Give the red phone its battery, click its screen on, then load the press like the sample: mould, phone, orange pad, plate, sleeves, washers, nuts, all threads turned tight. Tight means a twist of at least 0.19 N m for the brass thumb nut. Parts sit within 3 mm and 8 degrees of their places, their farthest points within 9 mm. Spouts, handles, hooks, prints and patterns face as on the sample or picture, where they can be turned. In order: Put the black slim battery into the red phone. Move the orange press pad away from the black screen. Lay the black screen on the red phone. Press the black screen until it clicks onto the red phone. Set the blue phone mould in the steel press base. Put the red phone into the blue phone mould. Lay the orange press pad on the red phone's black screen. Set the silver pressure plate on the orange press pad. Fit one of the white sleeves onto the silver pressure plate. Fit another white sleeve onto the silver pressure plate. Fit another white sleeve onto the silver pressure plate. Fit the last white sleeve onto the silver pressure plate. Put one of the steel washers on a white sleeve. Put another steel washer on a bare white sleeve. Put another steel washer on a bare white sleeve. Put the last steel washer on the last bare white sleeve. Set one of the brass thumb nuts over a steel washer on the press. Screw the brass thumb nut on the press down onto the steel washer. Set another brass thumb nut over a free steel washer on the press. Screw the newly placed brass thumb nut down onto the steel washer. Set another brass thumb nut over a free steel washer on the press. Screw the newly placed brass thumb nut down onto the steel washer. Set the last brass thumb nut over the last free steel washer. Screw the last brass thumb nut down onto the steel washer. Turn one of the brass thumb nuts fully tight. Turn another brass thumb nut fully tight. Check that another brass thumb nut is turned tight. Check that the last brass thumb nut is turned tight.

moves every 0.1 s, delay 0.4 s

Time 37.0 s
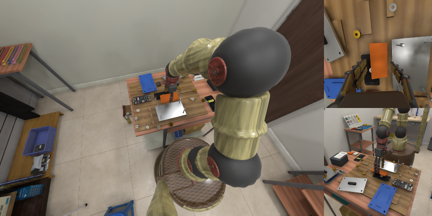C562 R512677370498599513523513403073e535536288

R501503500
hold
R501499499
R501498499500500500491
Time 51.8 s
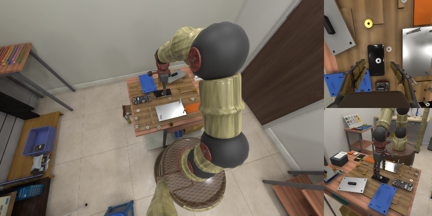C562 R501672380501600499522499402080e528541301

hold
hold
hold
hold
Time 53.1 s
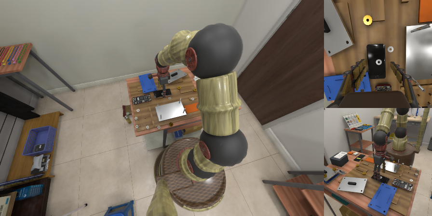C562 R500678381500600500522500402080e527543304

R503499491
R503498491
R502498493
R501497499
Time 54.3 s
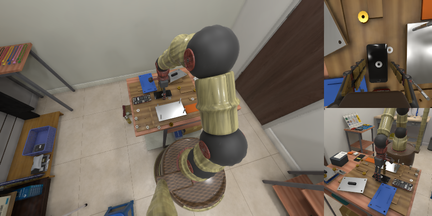C562 R501683378500600500522500402080e527544304

hold
hold
hold
hold
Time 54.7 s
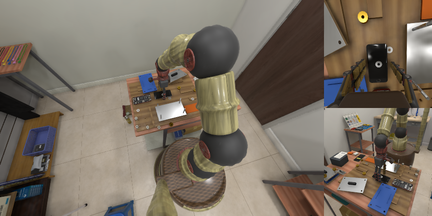C562 R500683378500600500521500402080e527544304

hold
hold
R501498499500499500493
R501498499501499500504
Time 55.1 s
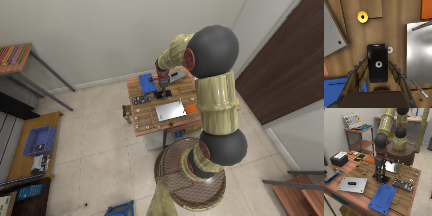C562 R500683378500600500521500402065e527544305

hold
hold
R501499500
hold
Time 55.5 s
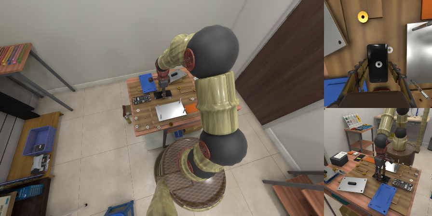C562 R500683378500600500522500402065e527544304

hold
hold
R501495499
R499491498
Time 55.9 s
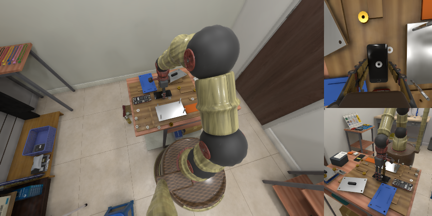C562 R500683378500600500522500402065e527544304

R491490495
R483493492499499500500
R474496490499498500500
R468497488500497501500
R470498488500497503500
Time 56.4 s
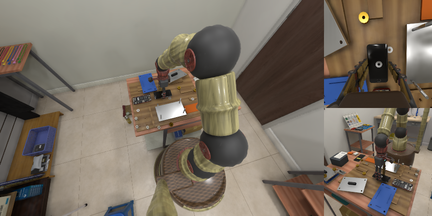C562 R500682378500600501522501402065e527543303

R476497490499498506500
R488494494496499513500
R498491497494499520500
R507488500492500527500
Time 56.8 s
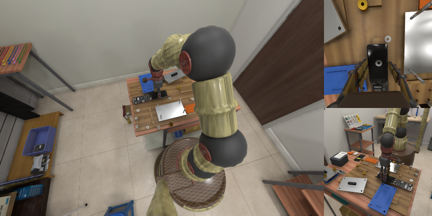C562 R490680374501600500524500403065e523543301

R511486502492500532500
R512485504492501531500
R512486504494501527500
R509490502495500519500
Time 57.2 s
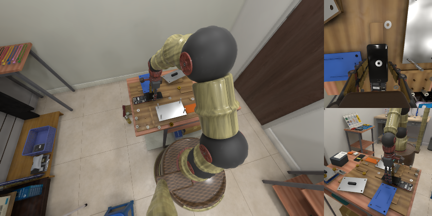C562 R484679372485599495527499404065e526542301

R506493501497500512500
hold
R502498499500500502500
R501498499
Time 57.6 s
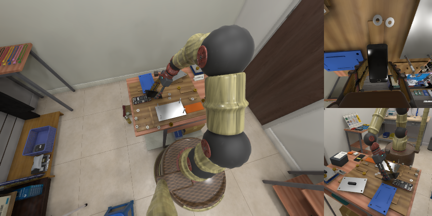C562 R487674373447583485526500404065e536545306

hold
hold
R499494499500500499500
R496491499501500497500
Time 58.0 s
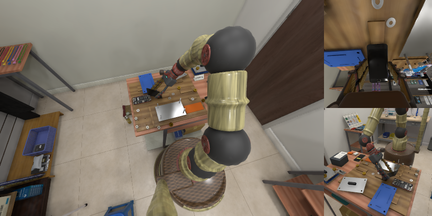C562 R488672373438577483527500404065e539546309

R488492498502500491500
R479496497504500485500
R469499498506500478500
R462500497508500473500
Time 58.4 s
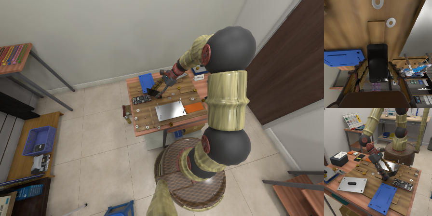C562 R488672373438577483527500404065e539546309

R459500498508500472500
R460499498508500473500
R468503499507500477500
R477507499506500483500
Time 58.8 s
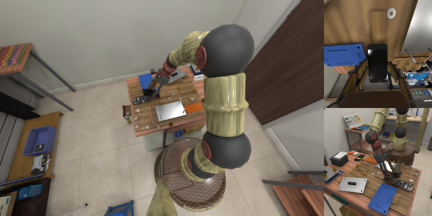C562 R480670372455588487527499404065e531542303

R488510499503500491500
R496510499501500497500
R501506499
hold
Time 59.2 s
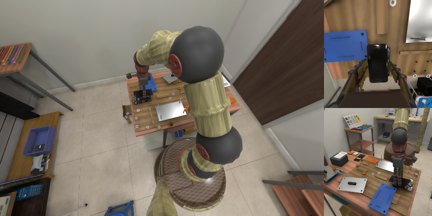C562 R464671372492600497527500404065e517543301

hold
hold
hold
hold
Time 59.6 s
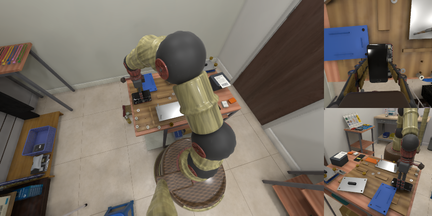C562 R461676372501600500527500404065e511545302

hold
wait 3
R501498501
R500498503
hold
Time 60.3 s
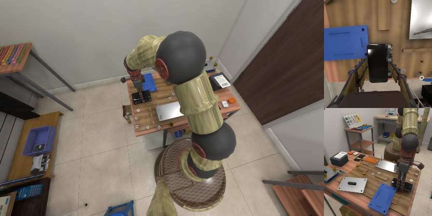C562 R461676372501600500527500404065e511545302

hold
hold
hold
hold
hold
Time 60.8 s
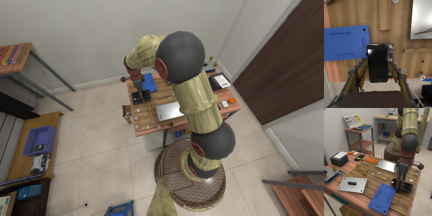C562 R460676373501600500527500404065e511546303

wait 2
R501500498502500501500
R502501496504500501500
R502504493505500502500
R502505493506500502500
R502506495505500502500
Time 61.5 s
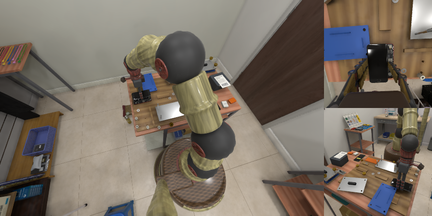C562 R460676373501600500527500404065e511546303

R501505499
R501502502
R500500503
R500498503
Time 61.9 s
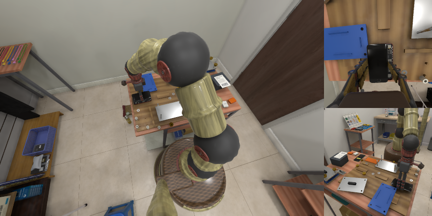C562 R461678371498600508527508404065e512544300

R500498502
R500498503
hold
R501498501
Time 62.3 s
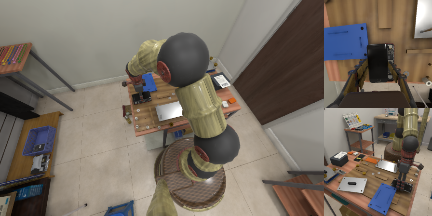C562 R460680371497600509527509404065e512545300

hold
hold
hold
R501493499
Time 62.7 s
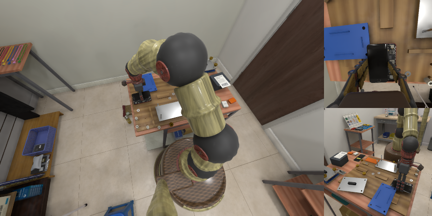C562 R460680373498600509527509404065e511545301

R502487497
R504485489498500499500
R507489480497500499500
R508495471496500498500
R509499465495500498500
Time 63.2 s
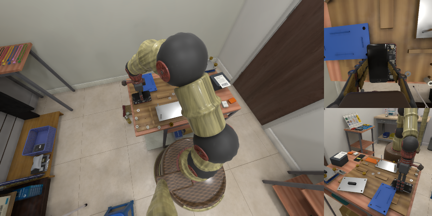C562 R460679373497600509527509404065e512545300

R508501470495500498500
R506499481496500499500
R504499492
R502499497
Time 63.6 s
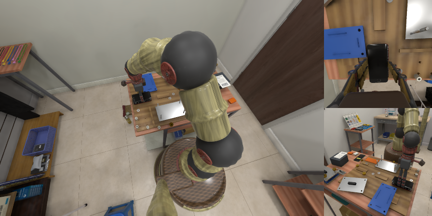C562 R462675366499600506527506404065e514542296

hold
hold
hold
hold
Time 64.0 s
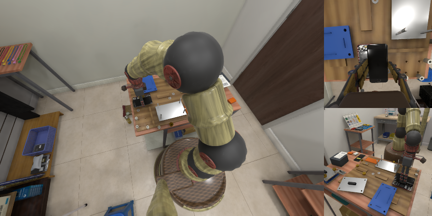C562 R464676357501600500527500404065e515540293

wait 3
R500499503
R499500508
R497503516
R496505521
R496506519
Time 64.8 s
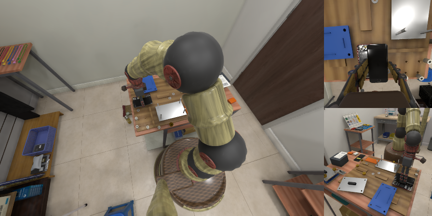C562 R464676357501600500527500404065e515540293

R497505513
R499505506501500501500
R501505501501500501510
R502502499500500500509
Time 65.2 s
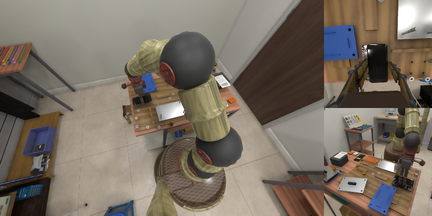C562 R463677362501600500527500404065e513543298

R501500499500500500500
hold
hold
R501499499
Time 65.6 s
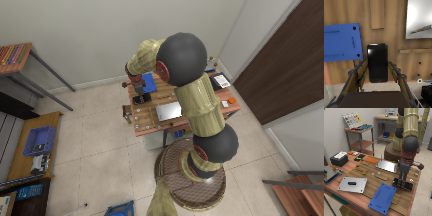C562 R462681367501600500527500404065e511545301

hold
hold
hold
hold
